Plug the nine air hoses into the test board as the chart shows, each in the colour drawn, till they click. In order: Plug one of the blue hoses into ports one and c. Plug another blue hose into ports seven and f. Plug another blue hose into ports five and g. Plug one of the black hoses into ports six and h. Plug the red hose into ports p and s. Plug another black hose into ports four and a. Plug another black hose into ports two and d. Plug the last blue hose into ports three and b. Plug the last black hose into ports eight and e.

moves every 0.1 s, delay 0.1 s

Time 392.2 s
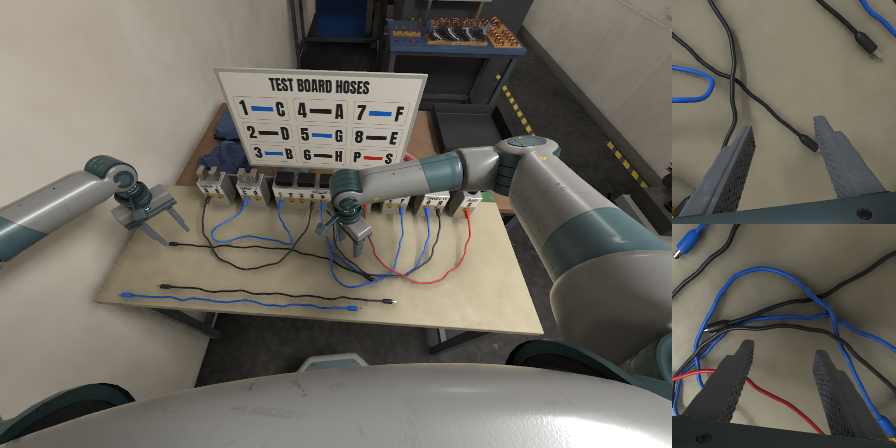C557 R514667336508600503444502583060e592584335 L376667345500600500433500425060e348584266 E495556

R543504443501532497500 L491504448500468500500
R542508444501532498500 L491508448500469499500
R538512449501529498500e529521475 L491511453499472499500
R534513456501525498500e525518477 L492513460499476499500
R525511468501518498500 L495511471499482500500
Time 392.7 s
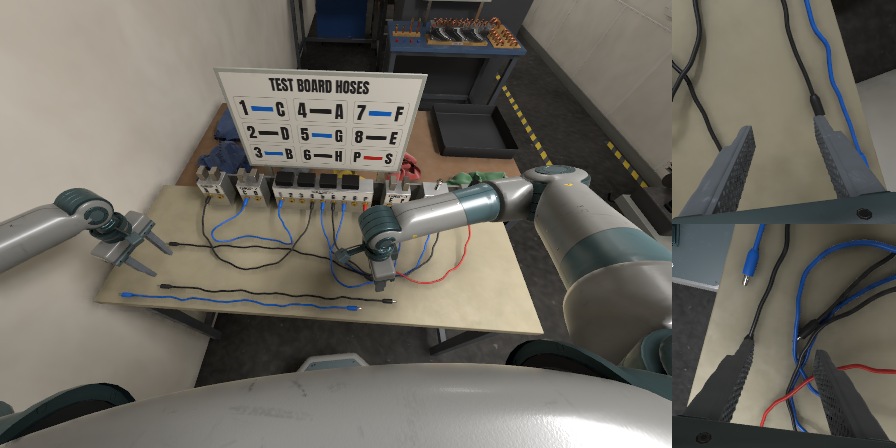C556 R532670313512599501488501599060e607593325 L371670324500600501475501403060e340578248 E495556

R517508478500512498500 L497508480500488500500
R509504489500506499500 L499503490500494500500
hold
L501499498500499500500
hold
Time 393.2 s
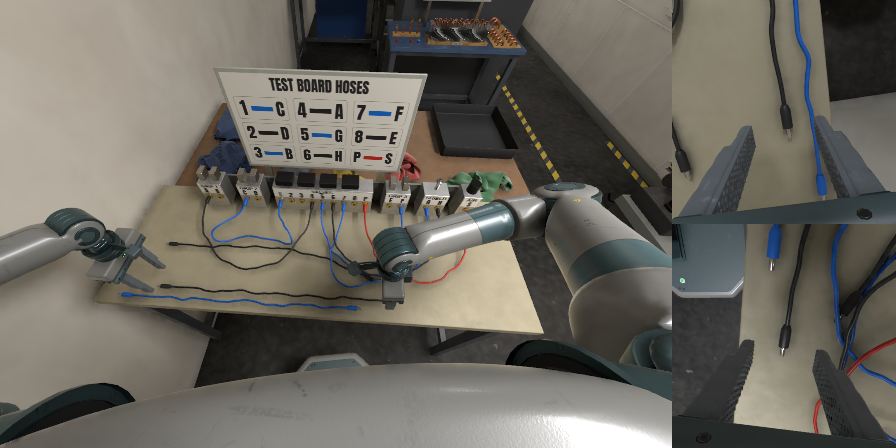C556 R539673304514599499506500600060e612597320 L369674315500600500493500400060e338575242 E495556

hold
R502503499500500500463 L501502499500500500463
R503509500 L501508498
R504518500 L501517498500499500500
R504526500 L501525498e504510507
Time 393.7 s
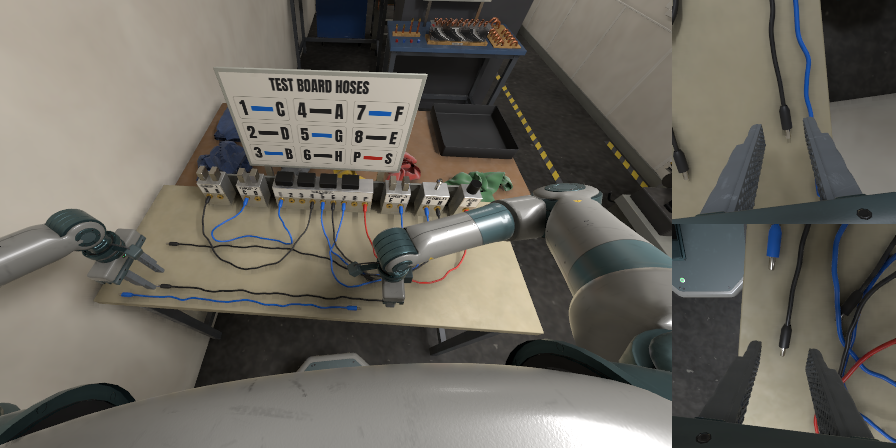C556 R539675304514599499506500600031e613598319 L369675315500600500493500400024e339576242 E495556

R503531499 L501531498e506515509
R502532499 L501531499
R500526499 L501525499
R500518499 L501517499
L501508499
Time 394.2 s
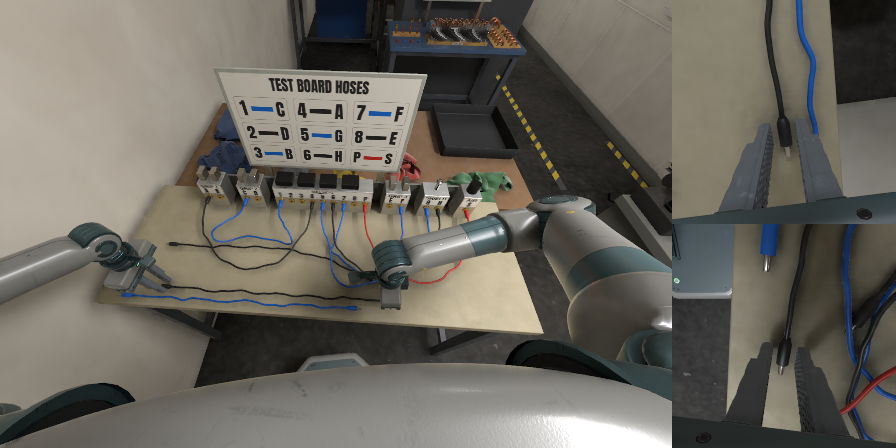C556 R540687304514599499506501600023e613603316 L369687315501600500494500400023e340581244 E495556

hold
R501500499
hold
R501500499500500500477 L501499499500500500477
hold
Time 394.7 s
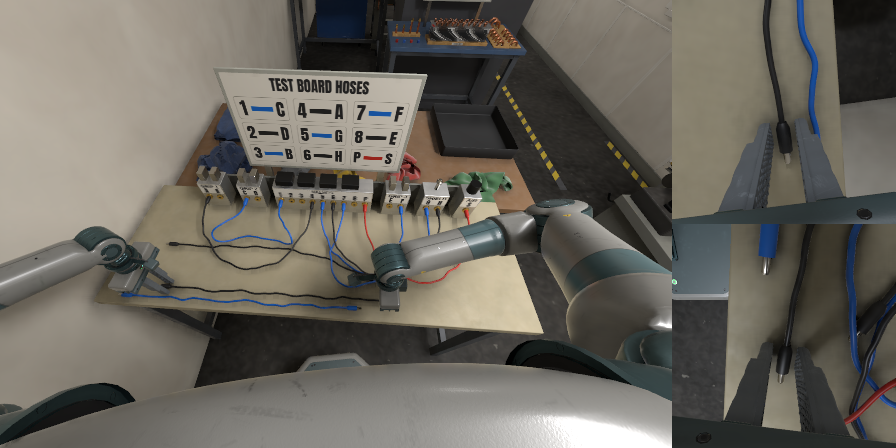C556 R540690304514599499506500600023e612604315 L369690315500600500494500400021e341583245 E495556

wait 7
L500499499
hold
hold
R501493500 L501493499
R501485501 L501485501
R502472510 L502472510
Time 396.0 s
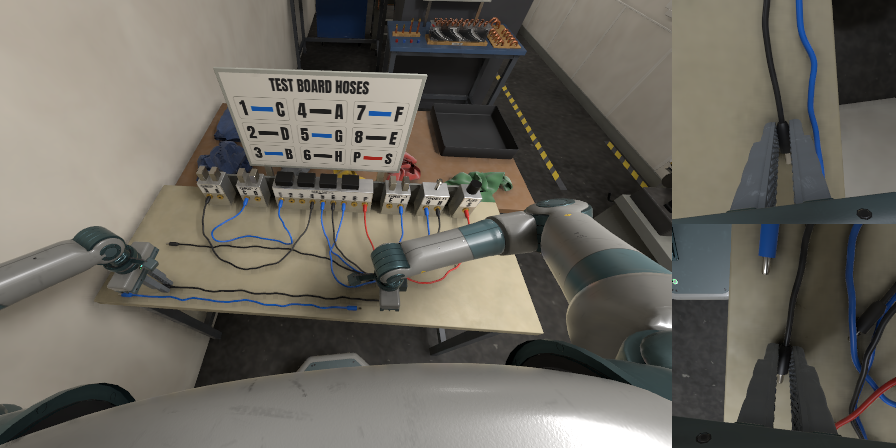C556 R540689304514599499506500600012e612604315 L369689315500600500494500400012e341582245 E495556

R502464522 L503463522500501500500
R497460540500497501500 L508459540500504500500
R491462555501493501500e494464524 L514461555500508500500
R482463563501487501500e484463529 L521462562501513499500
R473462564502483501500e476464531 L526461561501517499500
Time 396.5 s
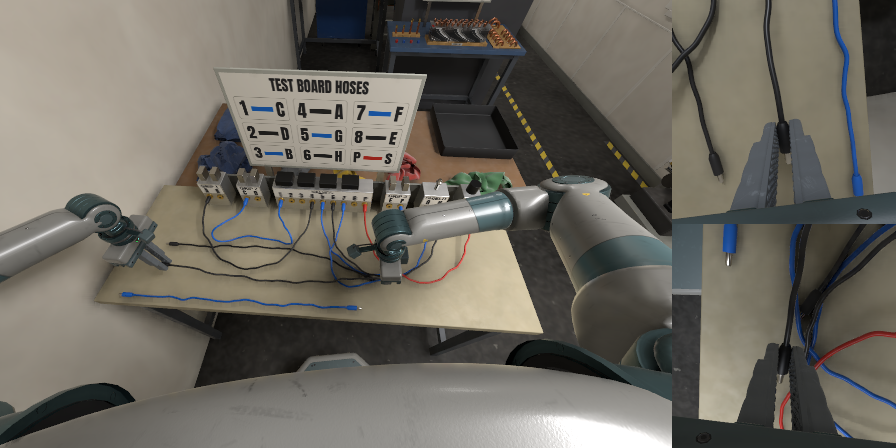C556 R538674319513599500501500600012e613594321 L372674330501600500488500401012e342581251 E495556

R467461562502480501500 L529460558502520499500
R465461560503479502500 L532460555502521499500
R464463560503478502500 L533462555502522498500e524499552
R463465560503477502500 L533465555502523498500e527497553
R459471559503475502500 L535471553503525498500e530496554
